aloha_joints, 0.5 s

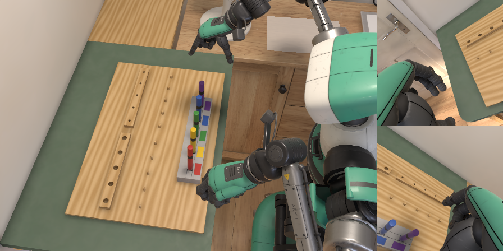R joints 151 60 -97 120 -87 93 -114, 464 -188 275, 0 0 -100, 99 -13 0, 71, tips 15 -12 123, 15 104 124, 6 43 74, -10 40 66, -21 39 60. L joints 138 77 -71 132 97 -106 62, 381 248 280, 0 -1 -100, -99 -15 1, 42, tips 15 -18 124, 23 -75 125, 6 -75 125, -10 -40 66, -21 -39 59. Torso joints 149. Base. Camera 387 698 1121, 9 -59 -80, -99 -15 0
[2.401, 1.336, -1.242, 2.298, 1.696, -1.848, 1.090, 0.44, 0.015, -0.018, 0.124, 0.023, -0.075, 0.125, 0.006, -0.075, 0.125, -0.010, -0.040, 0.066, -0.021, -0.039, 0.059, 2.643, 1.042, -1.697, 2.092, -1.520, 1.615, -1.995, 0.74, 0.015, -0.012, 0.123, 0.015, 0.104, 0.124, 0.006, 0.043, 0.074, -0.010, 0.040, 0.066, -0.021, 0.039, 0.060, 0.149, 0.000, 0.000, 0.000]

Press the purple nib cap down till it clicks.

done
